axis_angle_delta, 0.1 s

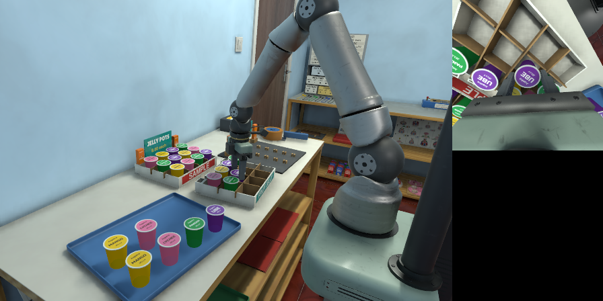R 449 -126 828, 0 0 -100, -77 64 0, 54. Base. Camera 49 720 1262, 44 -83 -35, -87 -48 4

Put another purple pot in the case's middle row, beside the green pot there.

position: 0.0 0.0 0.0; gripper: 7.0
base: 0.0 0.0 0.0
